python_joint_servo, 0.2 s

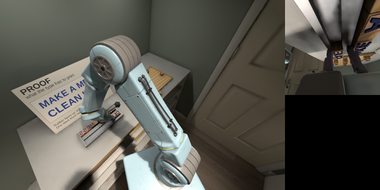R joints -32 33 17 124 -64 52 -45, 393 223 41, 20 -37 -91, 87 50 -1, 34. Torso joints 461. Head -18 49. Camera 14 160 646, 63 -21 -75, -31 -95 0
arm.servo_j([-0.552, 0.582, 0.294, 2.158, -1.111, 0.913, -0.785])
arm.gripper.move(0.034)
torso.move(0.461)
head.move(-0.320, 0.851)

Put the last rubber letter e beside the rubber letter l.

arm.servo_j([-0.551, 0.574, 0.296, 2.159, -1.108, 0.917, -0.791])
arm.gripper.move(0.040)
